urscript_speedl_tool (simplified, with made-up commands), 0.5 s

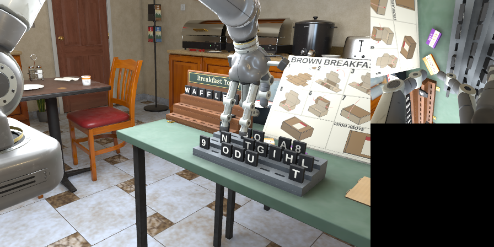R 210 195 822, 32 89 32, -63 45 -63, 23, tips 0 -24 176, 30 124 157, 0 22 178, -30 124 157. Base. Camera 340, 0 29 96, 100 -1 0

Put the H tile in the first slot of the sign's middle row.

speedl(in_tool([0.194, 0.118, -0.012, -0.21, 0.00, -0.01]), a=5)
rq_move(217)
set_thumb([0.000, 0.000, 0.000])
set_index([0.000, 0.000, 0.000])
set_middle([0.000, 0.000, 0.000])
set_ring([0.000, 0.000, 0.000])
set_base([0.000, 0.000, 0.000])
